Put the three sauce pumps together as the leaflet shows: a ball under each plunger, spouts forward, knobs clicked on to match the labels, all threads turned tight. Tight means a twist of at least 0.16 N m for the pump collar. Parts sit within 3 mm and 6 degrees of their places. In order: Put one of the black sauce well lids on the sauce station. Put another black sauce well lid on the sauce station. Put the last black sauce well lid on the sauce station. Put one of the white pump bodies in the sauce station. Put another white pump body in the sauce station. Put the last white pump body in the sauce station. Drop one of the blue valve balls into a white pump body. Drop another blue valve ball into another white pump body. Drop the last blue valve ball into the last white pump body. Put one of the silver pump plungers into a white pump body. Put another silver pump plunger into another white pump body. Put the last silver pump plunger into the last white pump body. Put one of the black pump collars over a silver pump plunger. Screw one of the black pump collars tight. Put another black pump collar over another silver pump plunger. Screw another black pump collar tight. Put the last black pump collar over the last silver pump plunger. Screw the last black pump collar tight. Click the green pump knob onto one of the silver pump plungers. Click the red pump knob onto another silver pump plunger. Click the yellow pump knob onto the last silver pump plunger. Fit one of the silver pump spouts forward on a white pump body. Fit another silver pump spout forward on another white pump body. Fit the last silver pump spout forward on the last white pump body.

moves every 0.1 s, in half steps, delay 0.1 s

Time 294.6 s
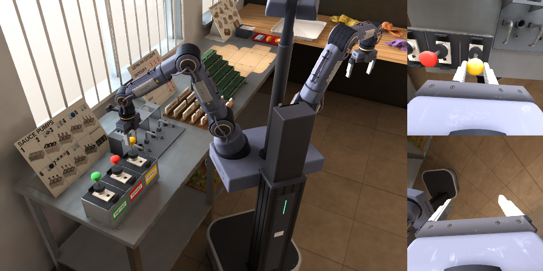C538 R694714652500600500595500531110e641642596 L422747559500600500546500589037e487645555

hold
hold
L497508501
L497518503
L499524502
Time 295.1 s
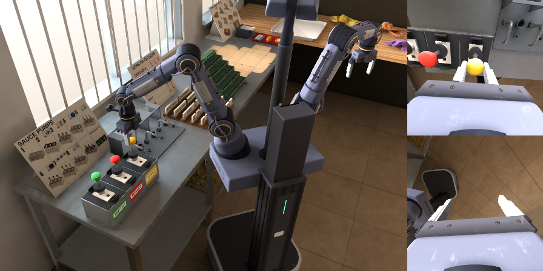C538 R694714652500600500595500531110e641642596 L422748559500600500546500589037e487645555

L500524500
L500524500
L500524500
L503526499
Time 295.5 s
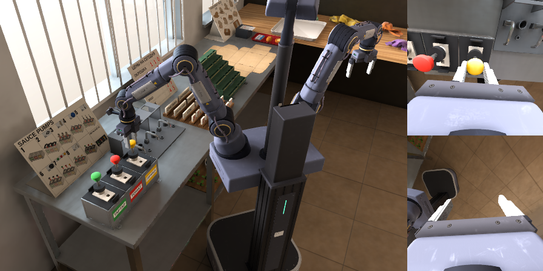C538 R694714652500600500595500531110e641641596 L422752560499600500546501589037e484647555

L501522498
L503512499
L503504497
L503502497
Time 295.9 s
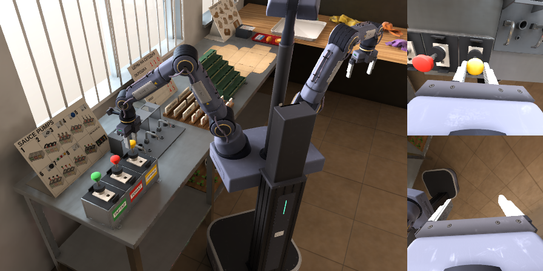C538 R695714652500600500595500531110e641642596 L422752560499600500546501589037e484647555

hold
L503502499
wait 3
L500502500501500498513
hold
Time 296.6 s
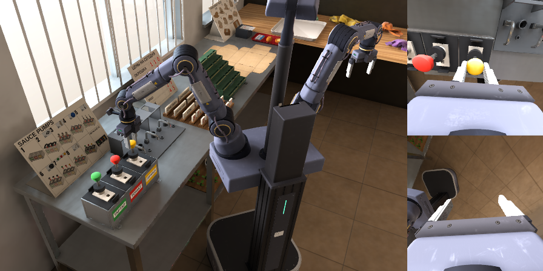C538 R694714652500600500595500531110e641642596 L422752559499600500546500589037e485647555

hold
hold
L503500499
hold
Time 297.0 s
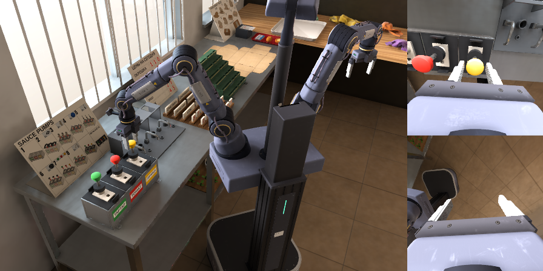C538 R694714652500600500595500531110e641642596 L422752559500600500546500589050e484647555

L501496498
L499480502
L499460508
L495444528501500503500
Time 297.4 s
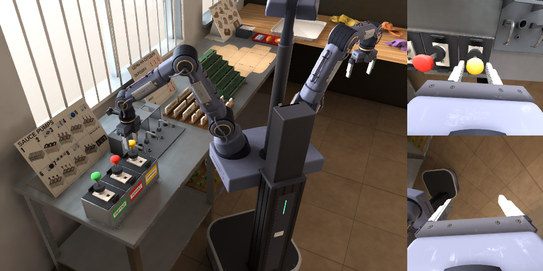C538 R694714652500600500595500531110e641642596 L422750560500600500546500589050e486646555

L489440551501500504482
L484464577
L480492595501500503500
L479522598503500503500
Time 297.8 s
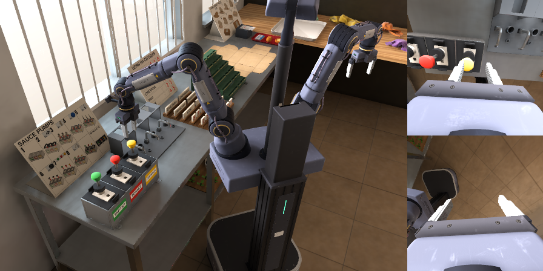C538 R694714652500600500595500531110e641642596 L420740569498600500546501589047e489645555

L480538595
L481554585503500503500e445528513
L485568573502500505500e442532516
L490582554e443536518
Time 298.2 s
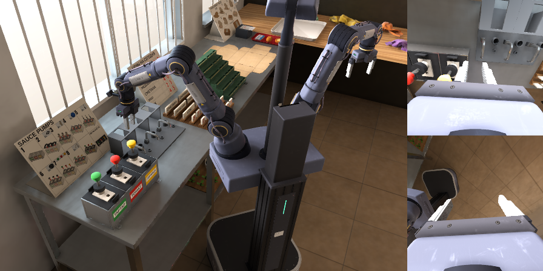C538 R694714652500600500595500531110e641642596 L416747589496600502546500589032e479649558

L493594538
L496596518
L498594506
L500578500
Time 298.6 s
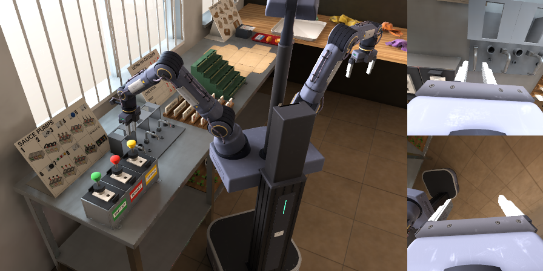C538 R694714652500600500595500531110e641642596 L414766597495600502546500589032e467657563

L503556499
L503530497
hold
hold
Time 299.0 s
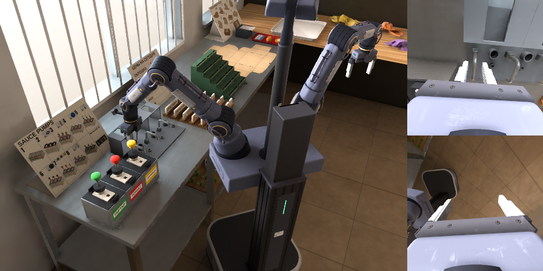C538 R694714652500600500595500531110e641642596 L414779597495600502546500589032e461663565

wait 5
L501498498
hold
hold
hold
L500518500
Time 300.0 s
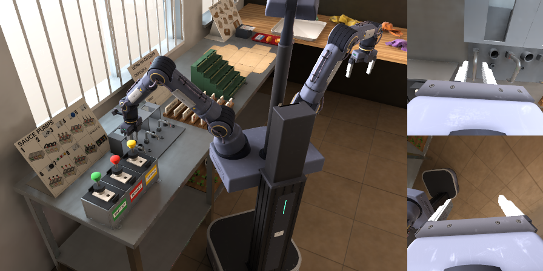C538 R694714652500600500595500531110e641642596 L414778597495600502546500589032e461663565

L500538500
L500550500
L497544501
L498528499
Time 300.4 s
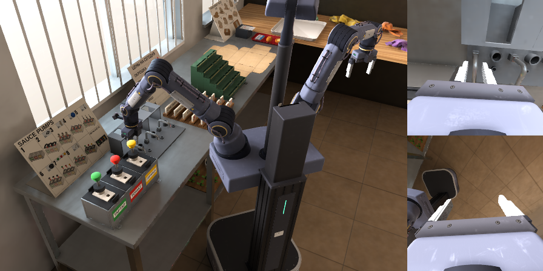C538 R694714652500600500595500531110e641642596 L414786597495600502546500589032e458666566

hold
hold
L503498499500500500468
hold
hold
